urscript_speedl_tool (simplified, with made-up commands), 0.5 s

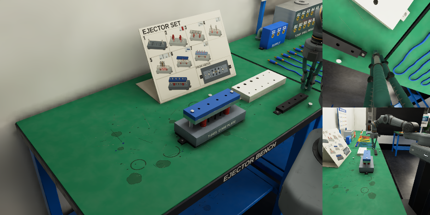R 615 699 1196, 1 100 1, -41 0 91, 15. Base. Camera 722, 0 56 83, 100 0 0

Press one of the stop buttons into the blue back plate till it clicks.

speedl(in_tool([0.006, -0.001, -0.051, 0.00, 0.00, 0.00]), a=5)
rq_move(241)
set_base([0.000, 0.000, 0.000])
